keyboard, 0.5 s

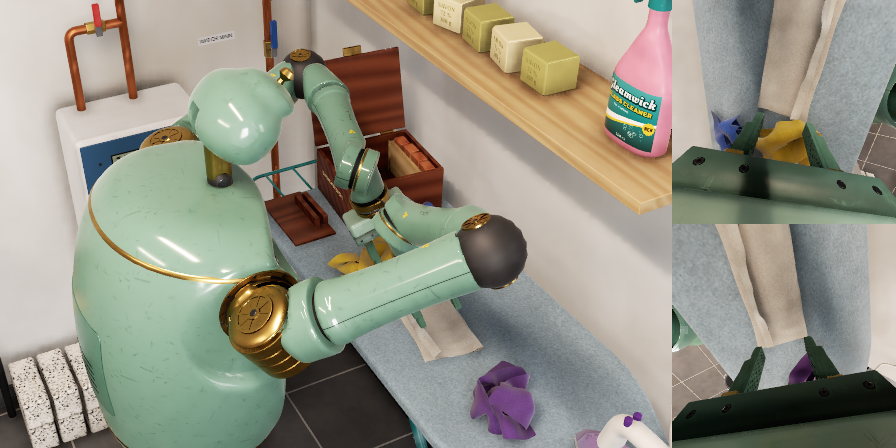R 159 1049 1228, 32 94 11, 89 -34 31, 55. L 95 1051 1388, 33 94 10, -89 34 -31, 55. Base. Camera 2016, -1 58 82, 100 1 0

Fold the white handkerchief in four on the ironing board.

R> d17 r9 s23 k1 j5 z15 L> d5 f8 s21 k1 j4
